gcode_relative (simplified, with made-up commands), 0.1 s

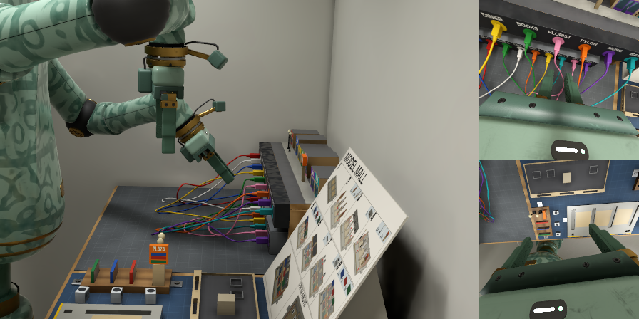R 325 -177 299, 0 0 -100, 0 -100 0, 110. L 497 191 137, 64 -10 -76, -16 -99 0, 22. Base. Camera 222 -1349 539, 19 96 -23, 98 -18 3

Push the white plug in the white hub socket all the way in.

T2 G91 G1 X0.0 Y21.8 Z-1.3
